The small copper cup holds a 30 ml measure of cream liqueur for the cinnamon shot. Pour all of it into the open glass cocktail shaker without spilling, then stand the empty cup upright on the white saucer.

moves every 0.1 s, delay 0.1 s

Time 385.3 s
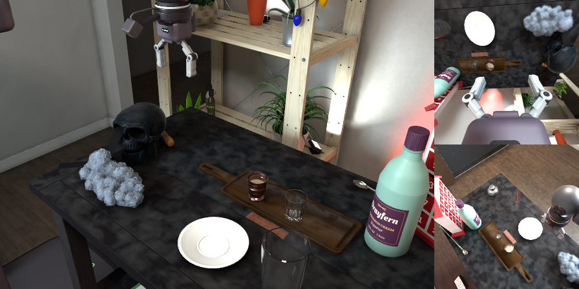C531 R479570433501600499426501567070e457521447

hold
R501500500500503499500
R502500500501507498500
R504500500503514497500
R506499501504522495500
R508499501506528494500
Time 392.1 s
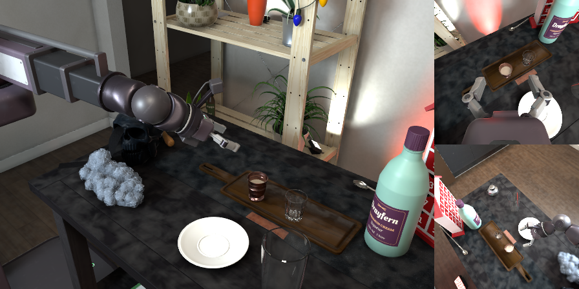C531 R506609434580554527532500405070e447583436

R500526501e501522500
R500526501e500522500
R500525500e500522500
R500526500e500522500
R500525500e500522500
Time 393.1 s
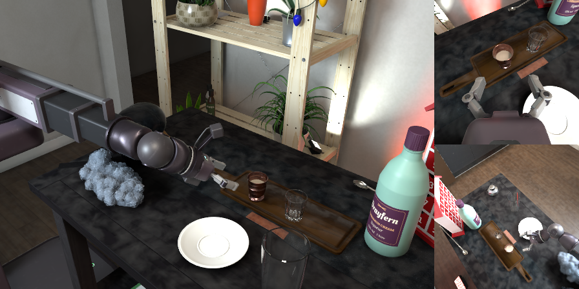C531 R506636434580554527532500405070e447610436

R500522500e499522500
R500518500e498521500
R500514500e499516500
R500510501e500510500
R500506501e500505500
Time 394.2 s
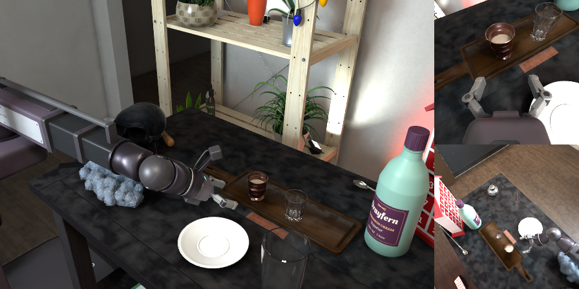C531 R506647434580553527532500405070e447621436

R518503508500497502500
R524504511500496503500
R526503512499496502500
R525501511499497501500
R521500510500497500500
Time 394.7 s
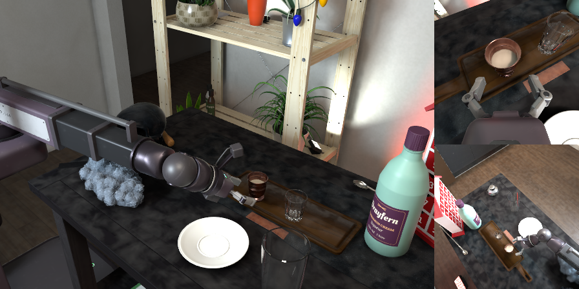C531 R519648439577556531538500407070e460621438

R516500508
R511500505500498500500
R507499503
R503499502
hold
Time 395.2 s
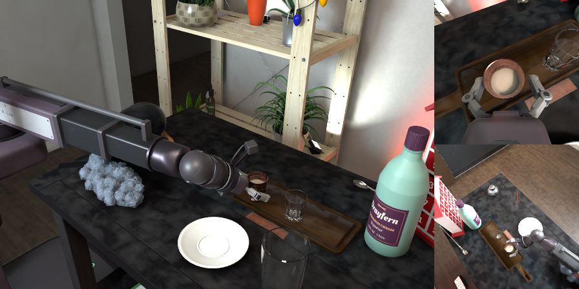C531 R524648442576556533540500408070e466621439

R500500500500500500460
R500500500500500500460
R500500500500500500460
R500500500500500500460
R500500500500500500460
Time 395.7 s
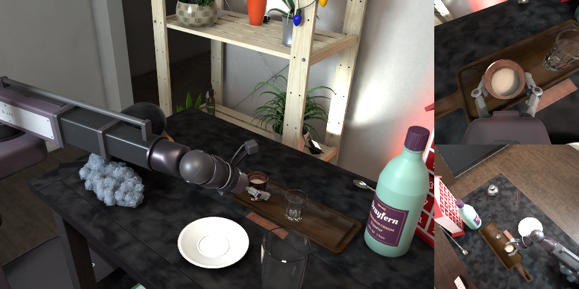C531 R524648442576556533540500408047e466621439

R500500500500500500460
R500500500500500500490
R500500500500500500490
R500500500500500500490
hold
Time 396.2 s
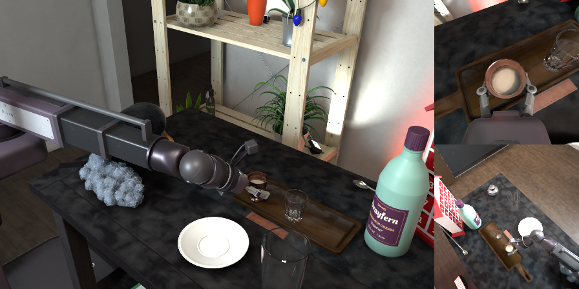C531 R524648442576556533540500408042e466621439

hold
hold
hold
hold
R500499500
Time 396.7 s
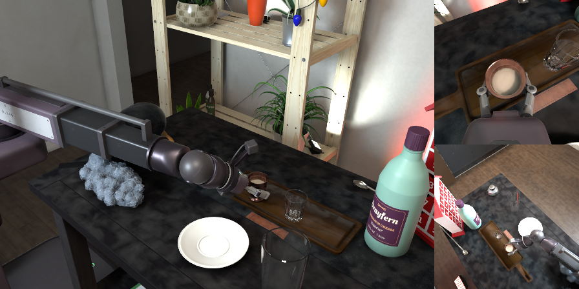C531 R524648442576556533540500408042e466621439

R500495500e500495500
R500489500e500489500
R500484500e500484500
R500480500e500481500
R500475500e499479500
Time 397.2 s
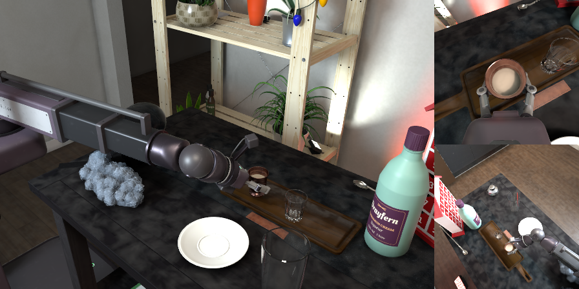C531 R524642442576556533540500408042e466614439

R500471501e498478500
R500471501e498478500
R500474500e500478500
R501474500e500478500
R501474500e500478500
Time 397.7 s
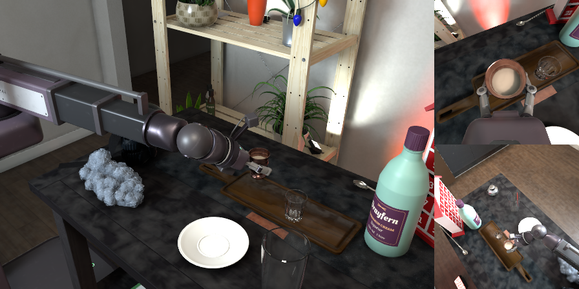C531 R524630442577554534540500408042e465604439

R500475500e500478500
R500475500e499478500
R500474500e499478500
R500474501e499478500
R500475501e499478500
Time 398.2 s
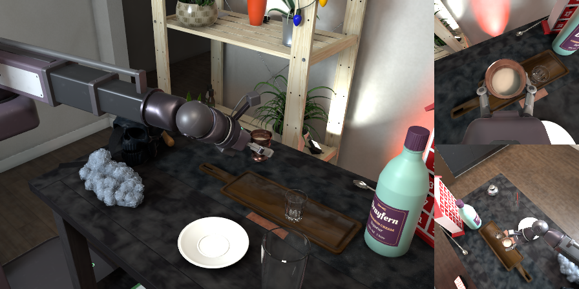C531 R524617442577554534540500408042e466592439

R500474500e499478500
R500474500e499478500
R500474500e499478500
R500474500e500478500
R500474500e500478500
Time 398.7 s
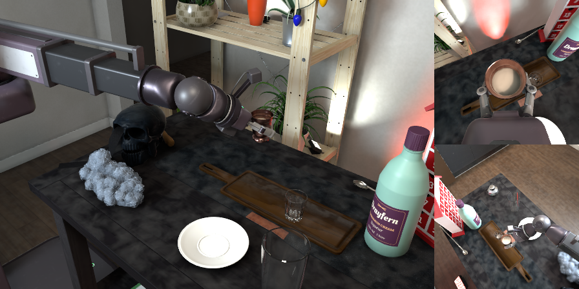C531 R524603442577554534540500408042e466577439

R500475500e500478500
R500477500e500478500
R500482501e502479501
R500488501e501486501
R500495500e500494500
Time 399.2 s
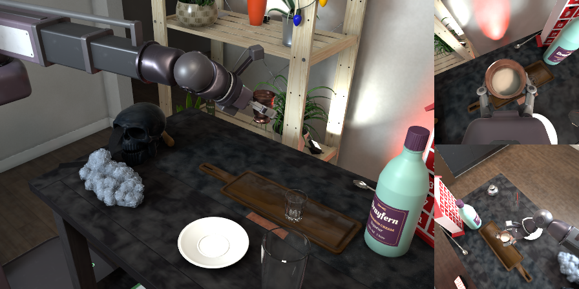C531 R524593442576556533540500408042e466567439

hold
R500500500
hold
hold
R500500495
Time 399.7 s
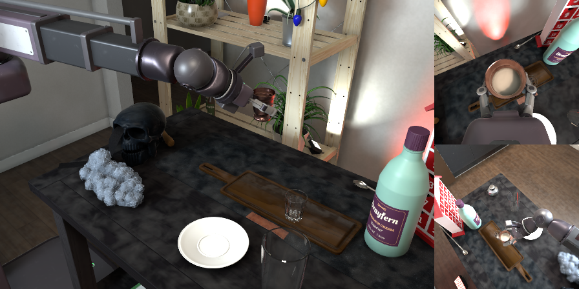C531 R524593442576556534540500408042e466566439

R499500489
R498499481
R498499474500501500500
R497500464
R497500457500501500500
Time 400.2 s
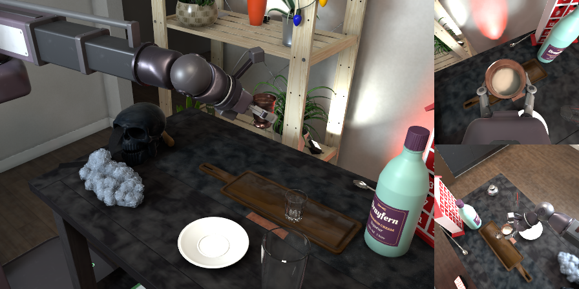C531 R523593432576556533540500408042e466566432

R496500451500502500500
R496500448
R496500447
R496500446
R496500447
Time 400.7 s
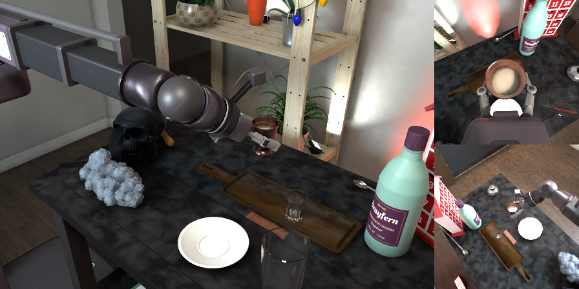C531 R521593402577556532538500408042e465566403

R496501447499501501500
R496506448498500504500
R496512450497499508500
R496517456495498512500
R497519465494498514500
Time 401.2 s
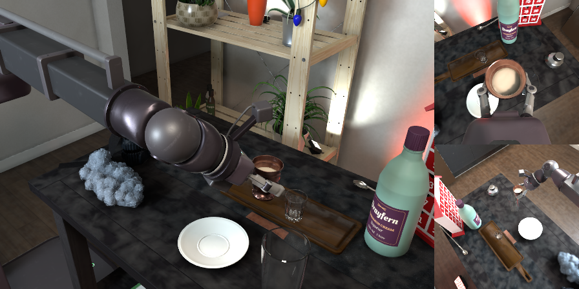C531 R518598374570565530539500408042e468566378

R497517474494498513500
R498513481495499511500
R498509487496499507500
R499505492497499505500
R499502496
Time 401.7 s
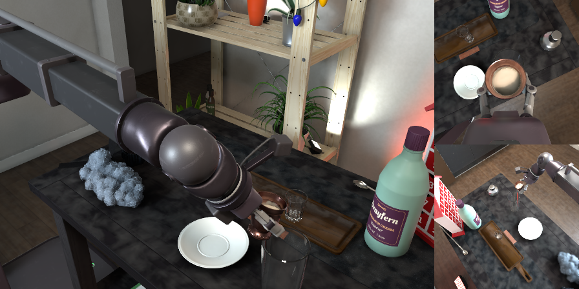C531 R517604364556578526542500409042e473566370

hold
hold
hold
hold
hold
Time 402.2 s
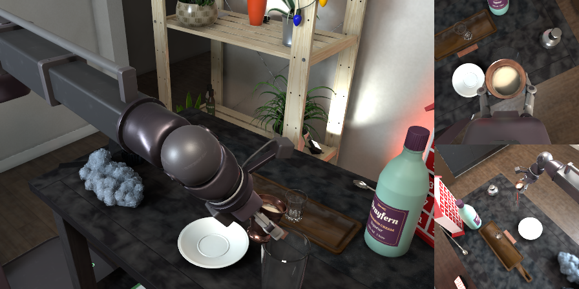C531 R517604364556579526542500409042e473565370

hold
hold
hold
hold
hold
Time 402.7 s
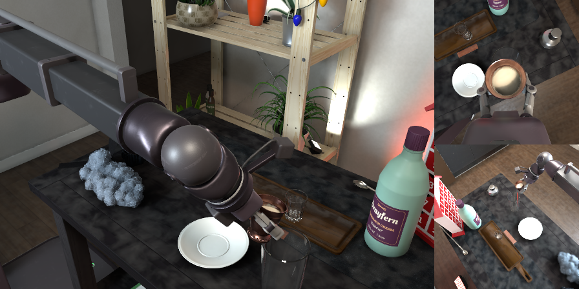C531 R517604364556579526542500409042e473565370

hold
R500503500499499503500
R499507499497499506500
R499511499495498510500
R499514498494498514500
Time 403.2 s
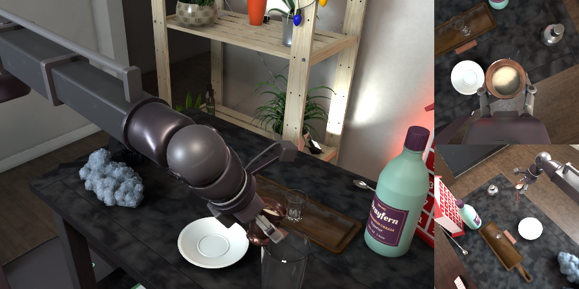C531 R516607363548584523543500410042e476565371

R499514498492498516500
R499513498491497517500
R498511498491497516500
R499509498492497516500
R499506499491497516500
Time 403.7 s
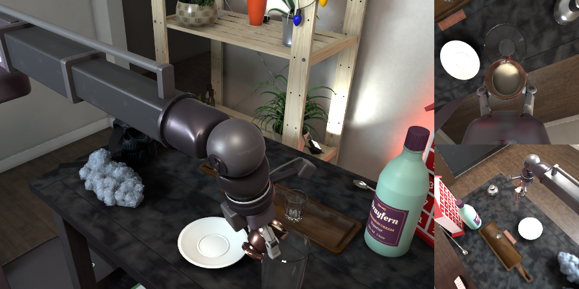C531 R516613362520597511548500412042e488566375

R499504498491497516500
R500502499492497514500
R501500499492497513500
R500499499492497513500
R500498499493497512500
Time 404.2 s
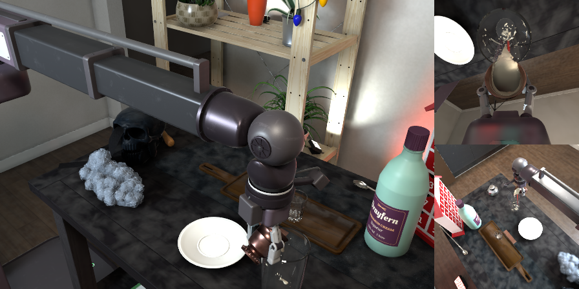C531 R516614361493600496553500415042e500566380

R501497499493497511500
R501495499493498511500
R501494500492498511500
R501493500492497511500
R501492500493497510500
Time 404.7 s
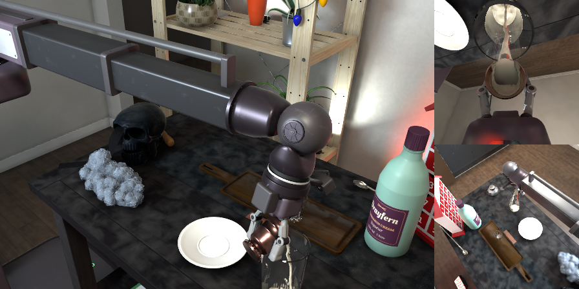C531 R516612361475595483556500417042e508566385

R502491500493498510500
R502491500492498511500
R502490500492498511500
R501488501492498510500
R502487501492498510500
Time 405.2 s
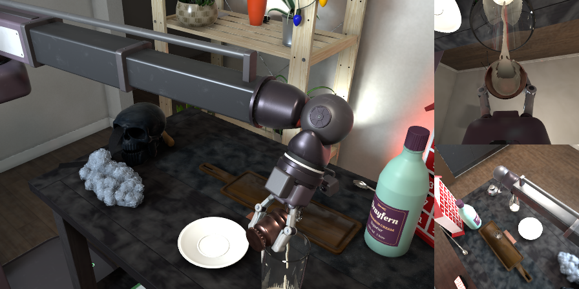C531 R517607360458585468560500420042e517566391

R502486501492497511500
R503486500492497511500
R503483501491498511500
R503480502490498512500
R503478502489497513500
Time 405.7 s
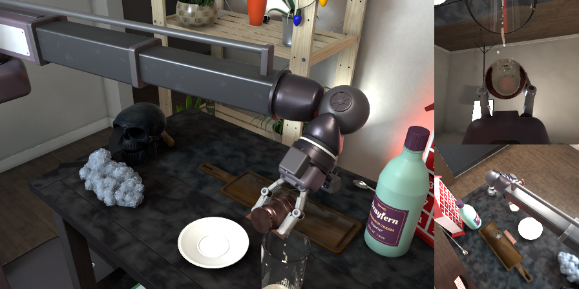C531 R518598361442566452564500423042e526566399

R503477502489498513500
R503481502491498510500
R502487501494499507500
R501493500
R500497500499500501500
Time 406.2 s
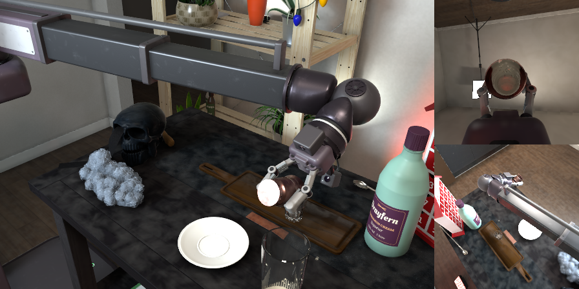C531 R520590362434549443566500425042e530566403

hold
hold
hold
hold
hold
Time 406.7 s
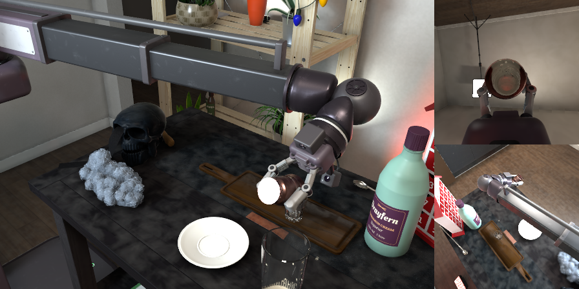C531 R519589362434549442566500425042e530566404

R499508499504501495500
R497518498509502490500
R495529497514503484500
R494535498518504478500
R495536499520505475500
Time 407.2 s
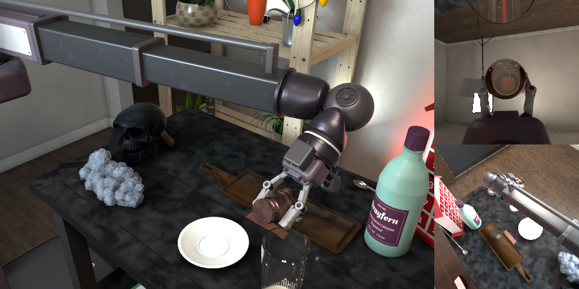C531 R518601361446572457563500422042e523566396

R495533499520505474500
R496527501520506473500
R497520503519507472500
R496513506518507472500
R495507510517508472500
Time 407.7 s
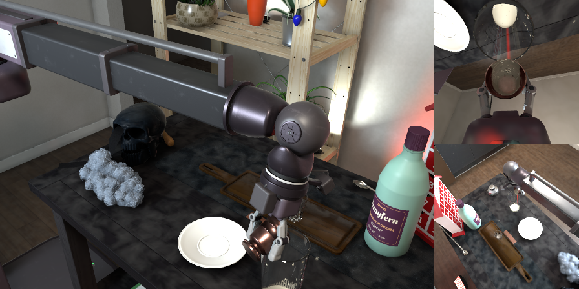C531 R516613361483598489554500416042e507565384

R495500515516510472500
R495494518515511472500
R494488520513512471500
R494481521512512471500
R494475521511511470500
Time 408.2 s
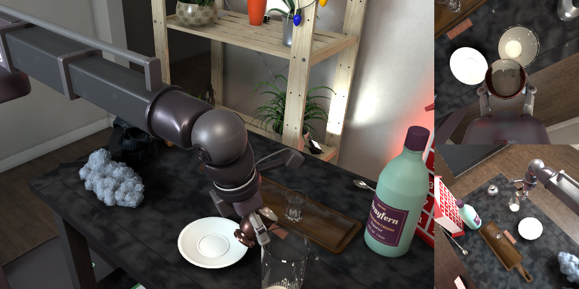C531 R512610371541590515534500406042e475566382

R495469521509511470500
R492465523508512470500
R489464527506514471500
R483475536503516481500
R477489544501517493500
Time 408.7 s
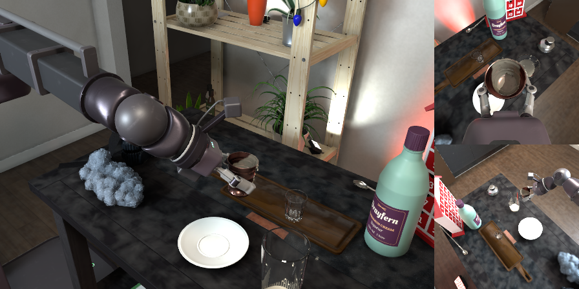C531 R507594385582557508509500400042e450566400

R478497543500516498500
R482500535499513500500
R488501524500508500500
R492500515500505501500
R497500508
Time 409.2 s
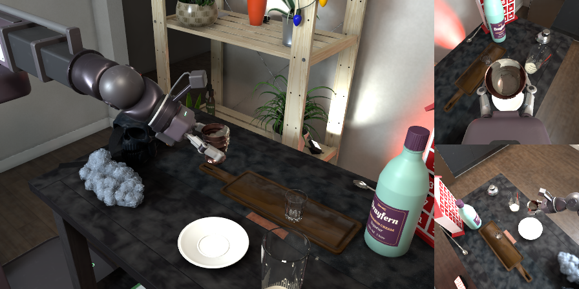C531 R498593401583556490488500401042e439566424

hold
R500500500500500500500
hold
hold
hold
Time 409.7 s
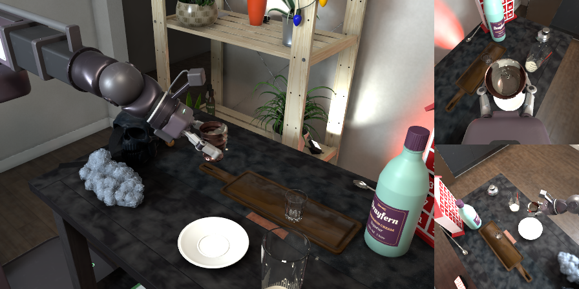C531 R498593402582556490488500401042e439565424

hold
R500500501
hold
hold
hold
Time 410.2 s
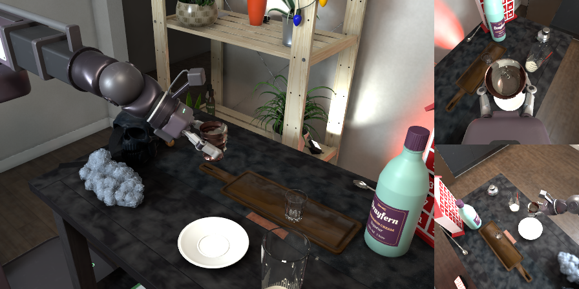C531 R498593402582556490488500401042e439565425

R500501500
R500504500e500505500
R501510500e500510500
R501515500e500516500
R500520500e500519500
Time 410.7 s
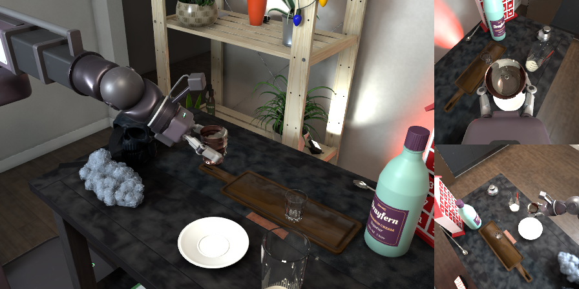C531 R498597402582556490488500401042e439569425

R500523500e500521500
R500527501e501522500
R500528501e502522500
R500526500e500522500
R500525500e500522499
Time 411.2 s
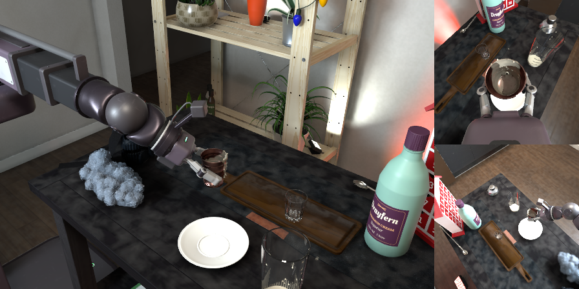C531 R498610402581557490488500401042e440582425

R500525500e500522500
R500524500e500522500
R500524500e500522500
R500526500e500522500
R500526501500500498500e500522500
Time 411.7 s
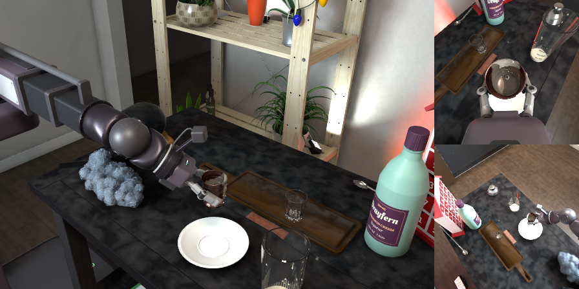C531 R498621402582557490488500401042e440592424

R500525501e500522500
R500525500e500522500
R500524500e500522500
R500526500e500522500
R500525500e500522500
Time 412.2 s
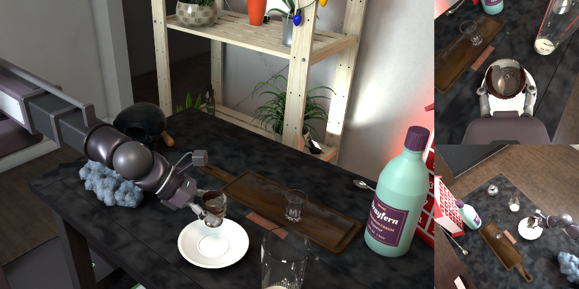C531 R498635402582557490488500401042e440607424

R500525500e500522500
R500525500e500522500
R500524501e500522500
R500520501e499522501
R500515500e498518500
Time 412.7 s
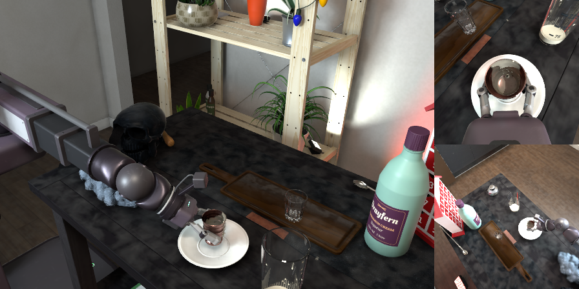C531 R498646402582556490488500401042e440617425

R500509500e499510500
R500503500
hold
hold
hold
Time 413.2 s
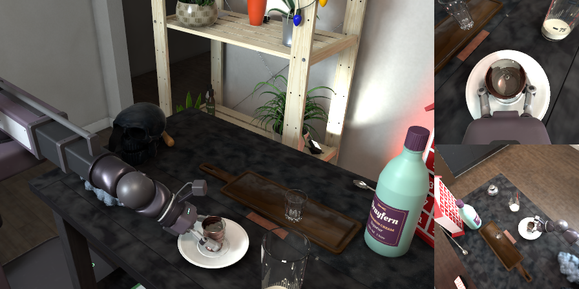C531 R498649402583556490488500401042e439622425

hold
hold
R500501500
hold
hold
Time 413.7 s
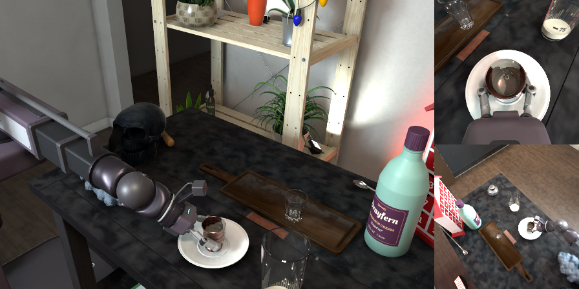C531 R498649402583555490488500401041e439622424

hold
R500500500500500500529
hold
hold
hold
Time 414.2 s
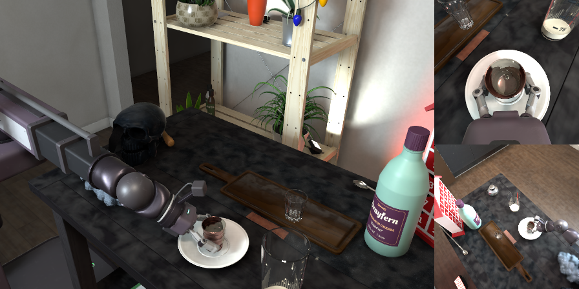C531 R498649402583555490488500401062e439622424

hold
hold
R498500501
R494500501500501500500
R487497502500502498500
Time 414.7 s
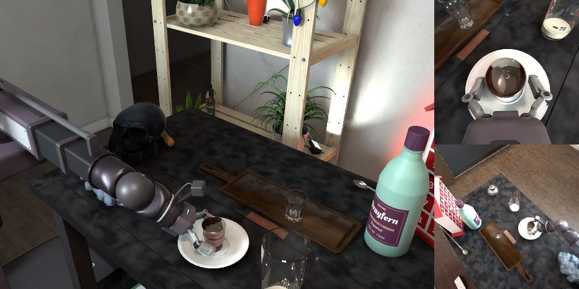C531 R497649402583555490488500401070e439622425

R479492503499502494500
R471486504498503491500
R467481504498504488500
R467480504498504487500
R470484503498504489500
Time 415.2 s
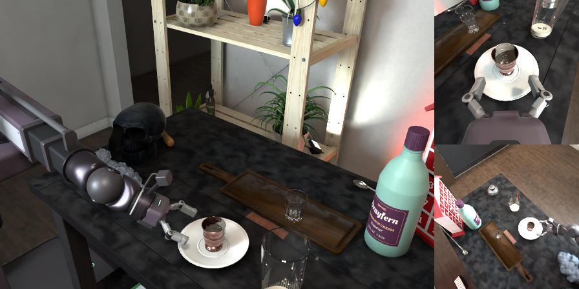C531 R481642404590540483481500402070e420622431

R476489502499503493500
R484494502499502497500
R492497501
hold
R500500500
